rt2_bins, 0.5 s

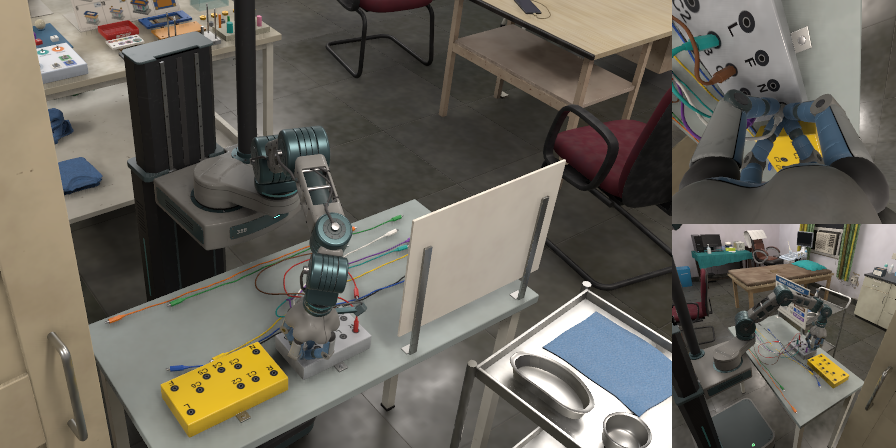R 588 -140 61, -23 -1 -97, 35 -93 -8, 10, tips 0 -21 156, 12 0 154, 0 7 156, -12 0 156. Base. Camera 1520 -892 1289, -60 53 -60, 63 77 5

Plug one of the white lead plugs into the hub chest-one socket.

0 128 128 159 124 97 128 187 128 119 129 141 128 130 128 145 129 115 128 128 128 128 128
